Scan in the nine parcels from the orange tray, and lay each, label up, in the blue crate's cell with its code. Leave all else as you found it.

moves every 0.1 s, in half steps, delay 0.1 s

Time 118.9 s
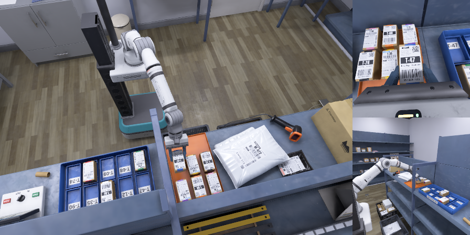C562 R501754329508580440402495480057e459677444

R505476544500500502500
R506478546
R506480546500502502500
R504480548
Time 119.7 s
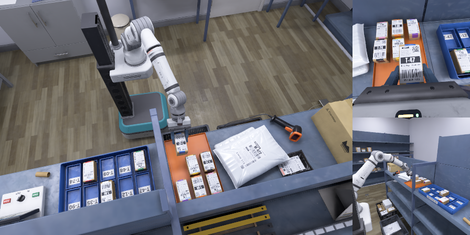C562 R503745349506580440402493481057e458660459

R495478578
R490478587500502502500
R481478592
R471480594
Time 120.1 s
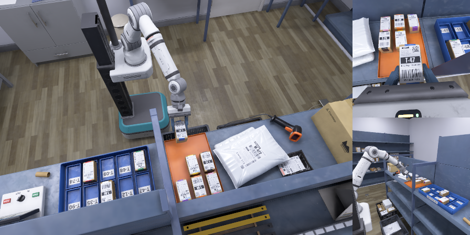C562 R503741365505579439402492482057e455650471

R457484584
R445488570
R436494555502500500500
R434498541
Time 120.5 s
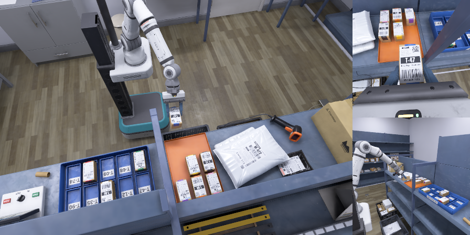C562 R494737383504579439402492482057e447641485

R457498521502500500500
R485498507
hold
hold
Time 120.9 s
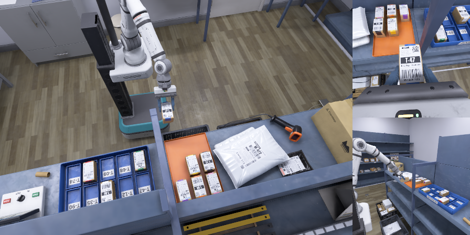C562 R485736389505580440402493482057e442637490

R464500506500500498500
R431502511
R412502506499498496500
R412506494
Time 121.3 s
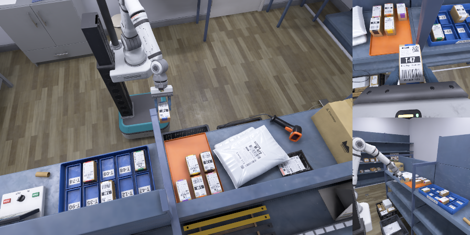C562 R478737390506580440402494482057e438636492

R414508480502498498500
R418508469502500498500
R427506453500500498500
R439506439500498498500
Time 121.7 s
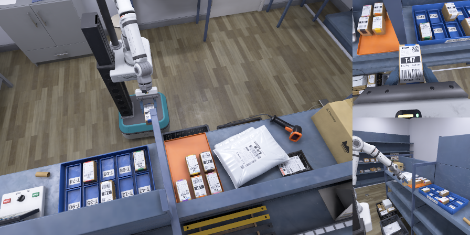C562 R460739387509580441402496481057e432635493

R455506426500498498500
R466506418500498498500
R479506410498498498500
R488506403
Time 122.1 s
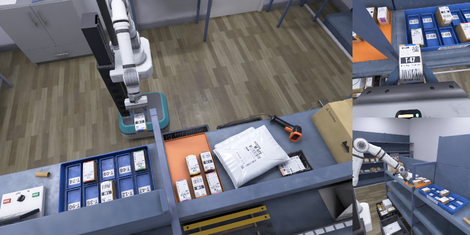C562 R450740372511580442402498480057e430639482

R496506401498498498500
R502508402
R508512403500498498500
R515514404
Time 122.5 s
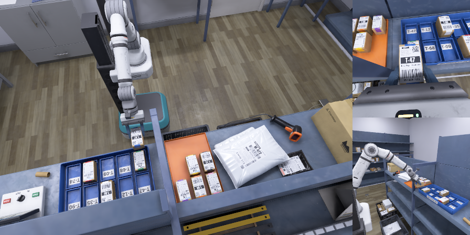C562 R448742351512580441402499479057e430647466

R517516404
R517514404
R518516402
R520516399
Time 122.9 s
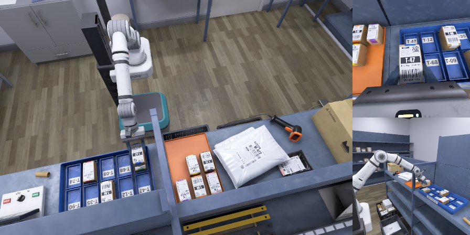C562 R451746331513580442402500478057e432661450

R520518397
R518518400
R514516415
R512510437
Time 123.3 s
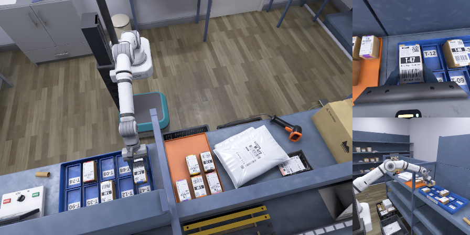C562 R455750309513580442402500478057e435682433

R507504468
hold
R500496500
hold
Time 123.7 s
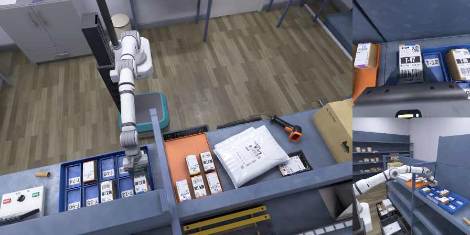C562 R456752301513580441402500478057e436696427

hold
R498516500500498500500
R498532500
R498550500
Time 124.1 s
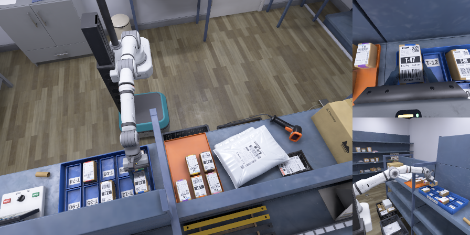C562 R456753301513580441403500477057e436697427

R500554500
R500550500
R500542500
R500530500
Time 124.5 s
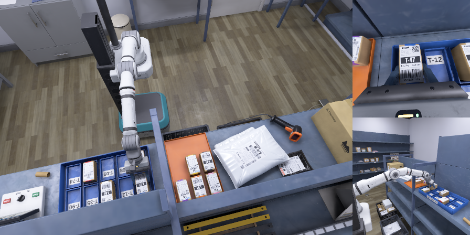C562 R456764301514580441403500477057e436700426

R500516500
hold
hold
R500504502500500498511
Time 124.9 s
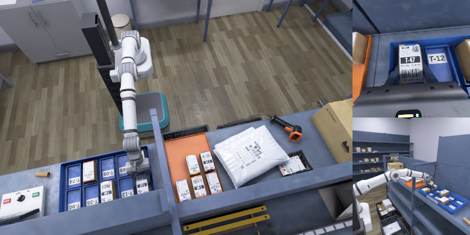C562 R456767300513580441403500477057e436701425

hold
hold
hold
R499488504
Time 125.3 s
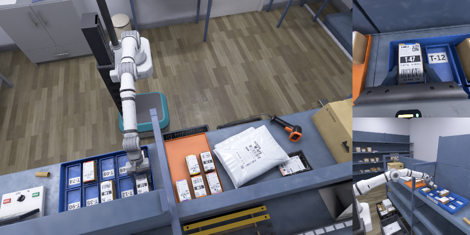C562 R456768301514580441403500477068e436701425

R498470511
R494448527
R488434549
R483434570
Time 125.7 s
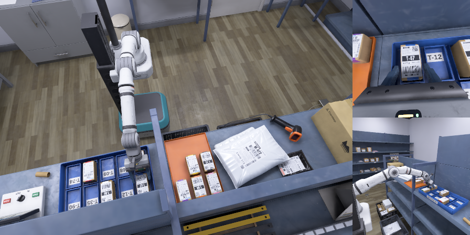C562 R455761304514579441403500477068e435694428

R480448588502500502500
R480464599
R481474605
R483482606
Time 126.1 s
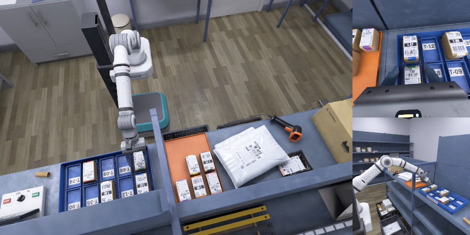C562 R451750323514580441403500477068e433670442

R487486604
R490490601504498501500
R494492598
R501492593
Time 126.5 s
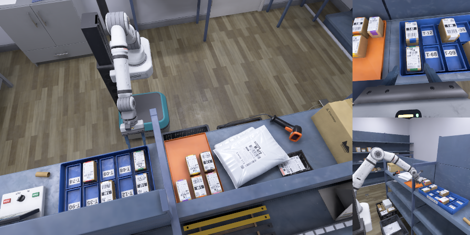C562 R448747345514580442403500476068e431653457

R511494589
R526496583502500502500
R539498577
R551500565
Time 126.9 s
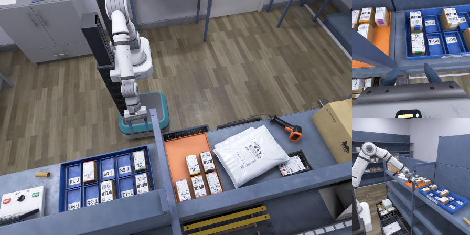C562 R452746364513581443403499476068e431644471

R564502554502502500500
R578504542
R589506534500502498500
R595508525500502498500
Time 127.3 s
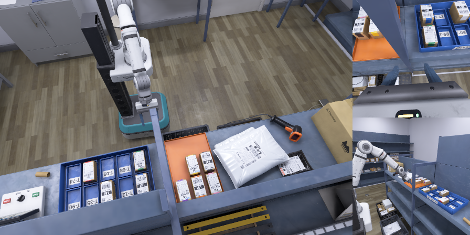C562 R466746375513581443403499477068e436641478

R596512519500502498500
R594512507500502498500
R589512497
R585510484
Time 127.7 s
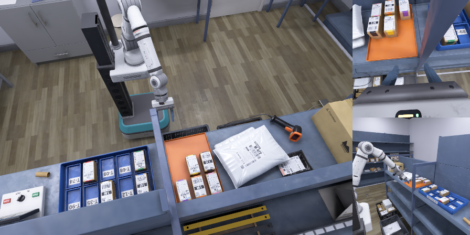C562 R487748378513581442402500478068e444643478

R580510471500500498500
R580508458
R579508448
R579508438
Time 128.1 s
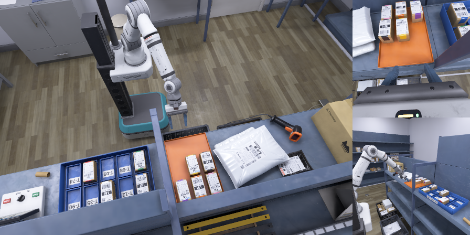C562 R504751371513581442402500479068e454649471

R580510432
R579508426498500498500
R579508424
R573508425
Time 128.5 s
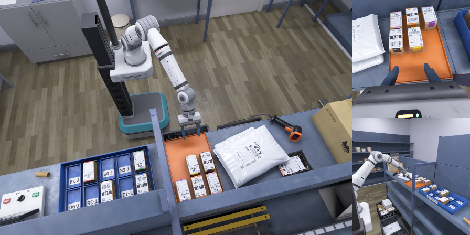C562 R521753356513580442402501479068e464662460

R567508430
R557506438498498500500
R544506448
R529504465
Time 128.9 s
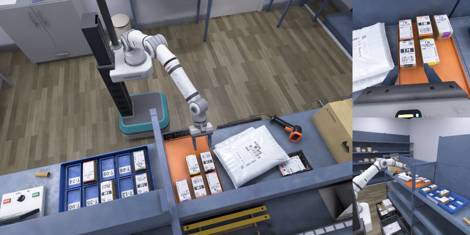C562 R534755342513580442402500478068e473680450

R514502484
hold
hold
hold
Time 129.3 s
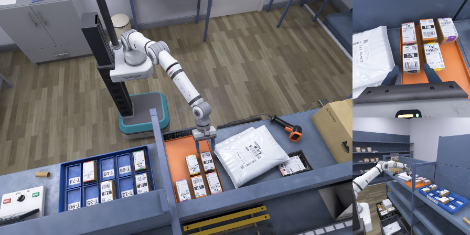C562 R537755338513580441402500478068e476688447

R501516494
R502532488
R505544481
R505544479
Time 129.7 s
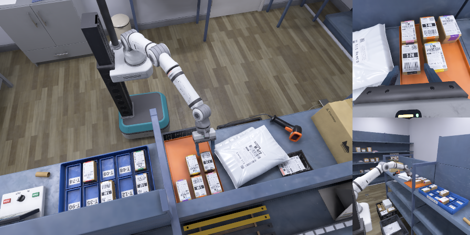C562 R537760337513580441402500478068e476690446

R503538483
R504530487
R503516493
R501508496
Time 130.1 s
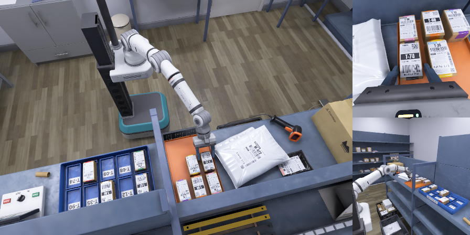C562 R538767333513580441402500478068e478699443

hold
hold
R500498500500500500495
hold
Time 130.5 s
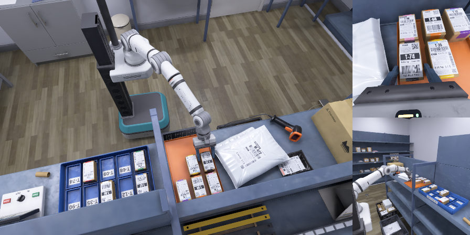C562 R538768333513580441402500478068e478700442

R500498500500500500495
hold
R500500500500500500495
hold
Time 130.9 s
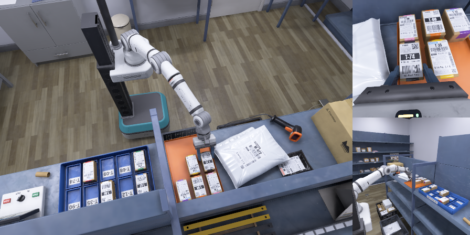C562 R538768333513580441402500478058e478700442

R500500500500500500495
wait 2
R498478502
R495456507
R487442518
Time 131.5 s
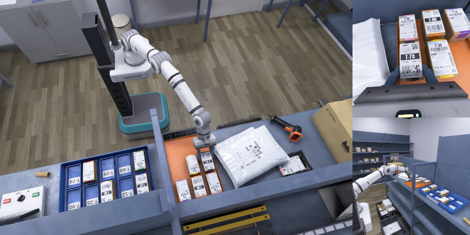C562 R538767333513580442402500478057e478700442

R477444534
R468446550
R458448564
R448452576
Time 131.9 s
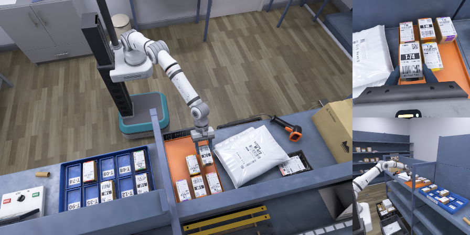C562 R534755340513580441402500478057e474684448

R441456583
R437460587
R435462586
R431464584
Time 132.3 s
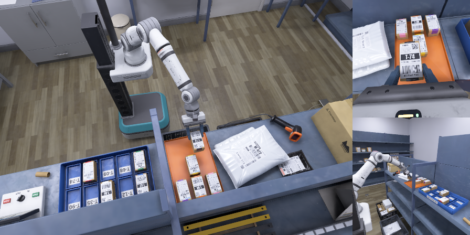C562 R522746357514580441402500478057e465661462

R429466583
R426468581500498500500
R424470579
R424474569
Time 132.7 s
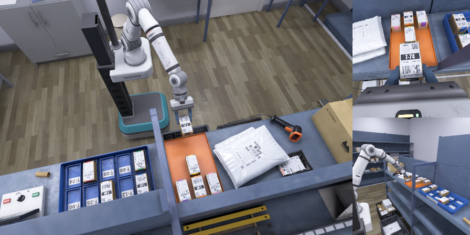C562 R507738375514580441403501477057e453646477

R425476559
R427480547
R427480538
R425482527
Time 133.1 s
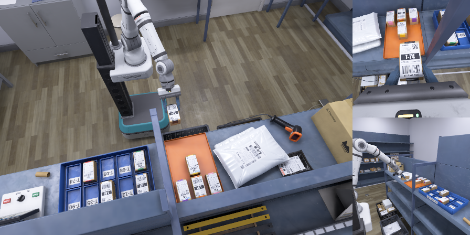C562 R491733388515580441403501477057e441637491

R422486519
R418488507
R415490498
R410492484
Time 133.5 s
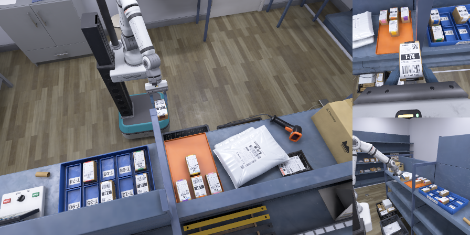C562 R475730393515580441403501477057e433634499

R408494473
R409494464
R412496458
R411498450
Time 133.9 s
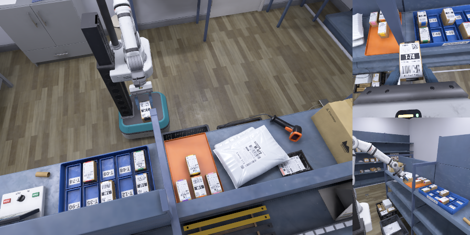C562 R456729388515580442403501477057e428633500

R407500442
R406500436498502502500
R408502434
R408504434
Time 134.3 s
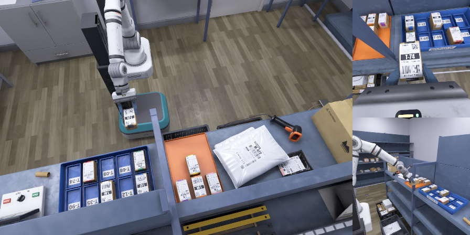C562 R436729376514580442403501477057e424635491

R408506434
R410508432
R412510431
R412516431
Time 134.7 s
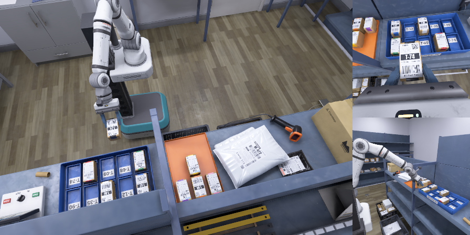C562 R417731362514580442403501478057e418640478

R412520431
R415524429
R417526429
R419530428
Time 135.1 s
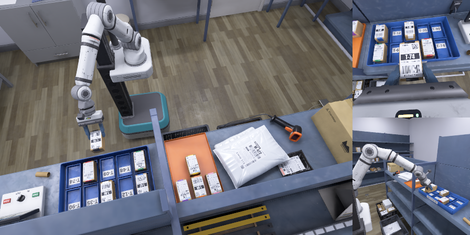C562 R398735347514580442403501478057e410649464

R421532428
R421534426
R421534426
R423536428
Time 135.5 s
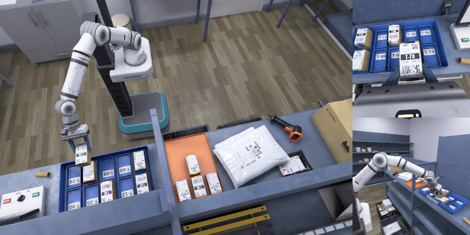C562 R381742331514580442403501478057e400664449

R427536429498500500500
R440530441
R455522459
R476510480
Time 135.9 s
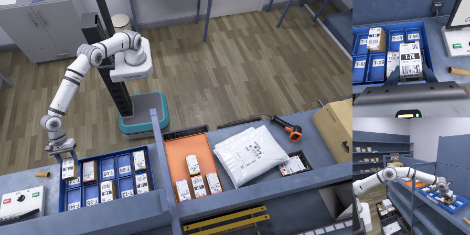C562 R366750317514580442403501477057e391686437

hold
hold
R502496500
hold
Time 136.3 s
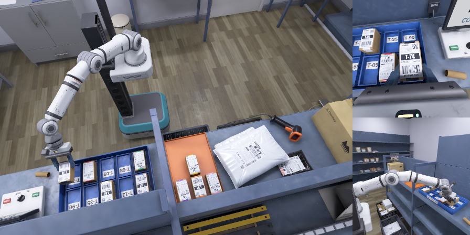C562 R362752314514580441403501478057e389692435

hold
R500514500
R500532500
R502548498500500502500
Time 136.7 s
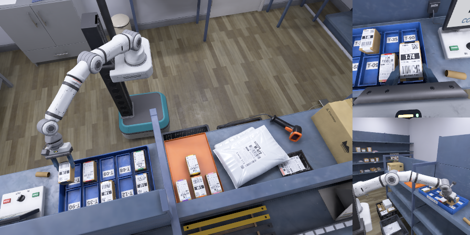C562 R363753314514580441403501478057e389692434

R502550498
R502548500
R500542500
R500528500
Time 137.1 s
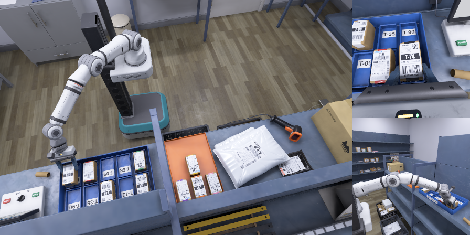C562 R363763314513580441403500478057e389696433

R500514500
hold
R500500502
hold
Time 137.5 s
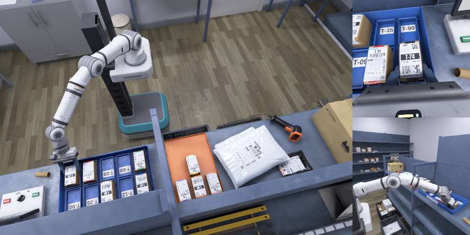C562 R363767314513580441403500478057e388697432

hold
R502500500500498500510
R502500500500498500508
R500500500500500500500
hold
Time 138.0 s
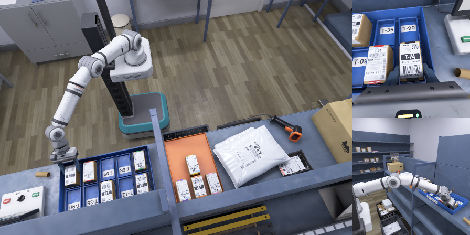C562 R363767314514580442403500477065e388698432

R499488504
R498470512
R505448528
R520434545498500500500
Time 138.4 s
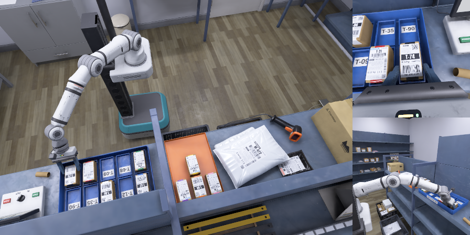C562 R362765315514580441403500477065e388695433

R542436558
R566454566496500499500
R582476568496500499500
R590492566496500499500
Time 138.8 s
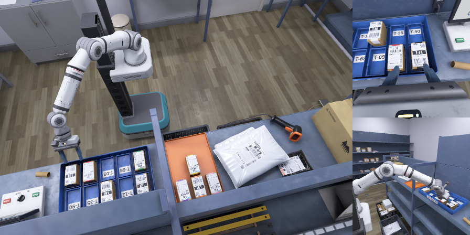C562 R371753326514578439403499477065e394674443

R592502564496500499500
R594510564495500497500
R595512561495498497500
R595510561496498499500
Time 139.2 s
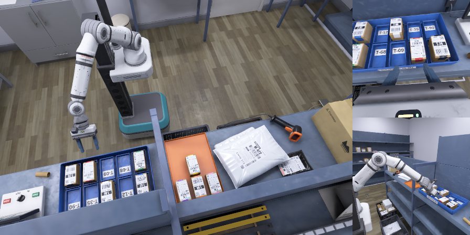C562 R390752340514576436403500478065e404659454

R595510559496500499500
R595510559495500497500
R591510560496500499500
R589508560496500499500
